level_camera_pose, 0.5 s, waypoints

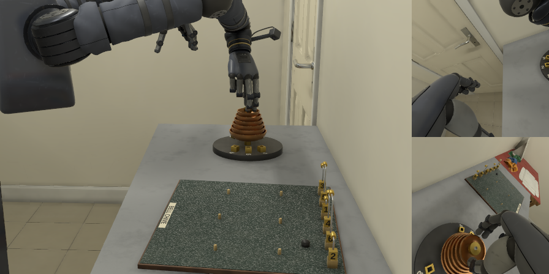R 113 361 1516, 1 100 2, 13 2 -99, 43, tips 15 19 124, 23 76 125, 6 77 125, -10 40 65, -21 39 59. L -85 244 1726, 0 100 0, -88 0 -47, 96, tips 15 12 123, 21 -106 124, 4 -106 125, -13 -107 122, -28 -104 102. Base. Camera 491, 0 29 96, 100 0 0
R528590629501600502513502401043t500500500i500500500m500500500r500500500l500500500 L479561682500600500412500453096t500500500i500500500m500500500r500500500l500500500 B500500500

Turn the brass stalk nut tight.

R529592627499600510513510401046t500498500i500501500m500500501l500500499 L479561681
